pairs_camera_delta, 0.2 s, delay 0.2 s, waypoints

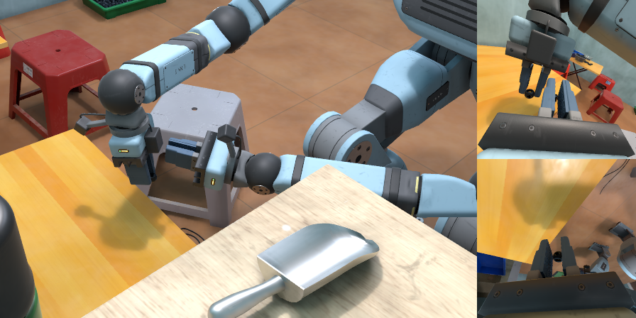R -176 27 1160, 11 80 59, 17 -60 78, 17. L -119 -15 1165, -97 -24 4, 21 -72 67, 9. Camera 861, 6 -79 -62

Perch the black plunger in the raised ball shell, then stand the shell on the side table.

R: position x=+2 y=+0 z=+0 rotation rx=+0.0 ry=+0.3 rz=+0.1 grip=-5 | L: position x=-4 y=+0 z=+0 rotation rx=+0.0 ry=+0.1 rz=+0.0 grip=-3
